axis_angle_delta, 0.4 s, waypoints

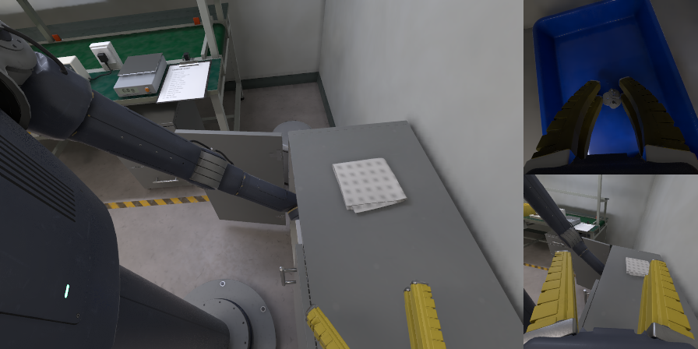R 397 -177 1029, 22 97 -9, 98 -22 3, 110. L 627 75 482, 56 -34 -76, -51 -86 0, 29. Camera 280 -199 1406, 17 58 -80, 91 -40 -10

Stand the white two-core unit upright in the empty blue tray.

right position: 0.0 0.0 0.0
left position: 0.1 0.0 -0.3; rotation: 0.94 0.12 -0.32 0.1; gripper: 2.5
